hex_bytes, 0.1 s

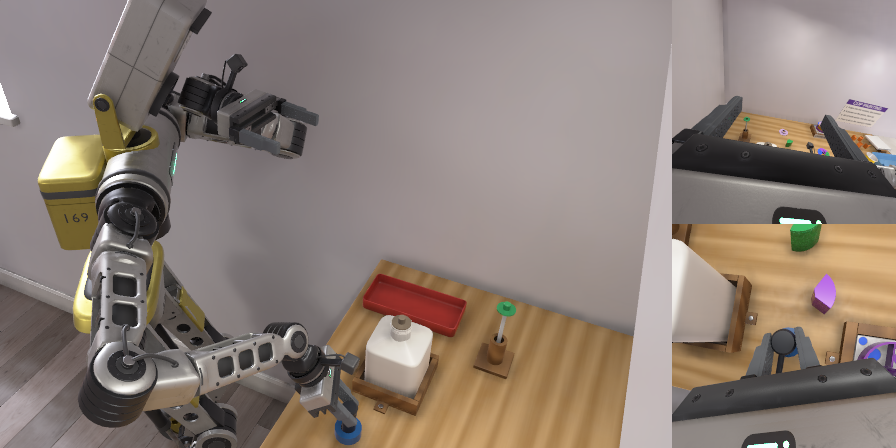R 26 947 673, 53 85 -5, -9 0 -100, 29. L -73 518 928, 86 7 -50, -50 -3 -86, 110. Base. Camera 1020, 0 61 79, 100 0 0

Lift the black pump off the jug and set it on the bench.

7D380083C800800800C9F800800800800800800000800800800
